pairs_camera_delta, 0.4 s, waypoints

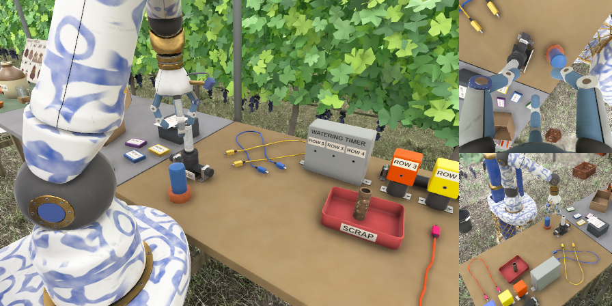R -131 -72 702, 2 84 54, -68 41 -61, 58, tips 0 -37 146, 32 19 146, -32 18 146. Base. Camera 462, -2 -88 -48

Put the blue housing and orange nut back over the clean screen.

position x=-5 y=+77 z=-21 rotation rx=-3.6 ry=+13.0 rz=+7.2 grip=+1 thumb thumb_x=+0 thumb_y=+0 thumb_z=+0 index index_x=+0 index_y=+0 index_z=+0 middle middle_x=+1 middle_y=+0 middle_z=+0 | base forward=+0 left=+0 turn_left=+0.0
